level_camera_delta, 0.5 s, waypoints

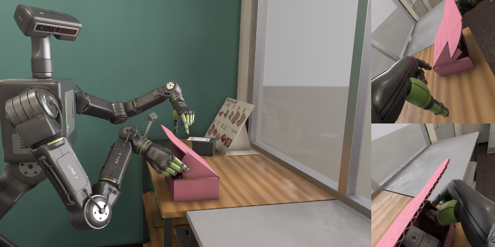R 5 331 1005, 77 57 29, 36 -1 -93, 0, tips 16 39 124, 17 52 125, 6 45 62, -10 43 56, -22 41 51. L -15 274 1356, 3 99 -15, -48 15 86, 67, tips 15 9 124, 15 -103 125, 6 -43 74, -10 -40 66, -21 -39 60. Base. Camera 444, 0 17 98, 100 -2 0

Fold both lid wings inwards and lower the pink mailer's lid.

R501501500500500500501t500512496i501490496m500500500r500500500l500500500 L515517409506522497501t500500500i500500500m500500499r500500499l500500500 B500500500
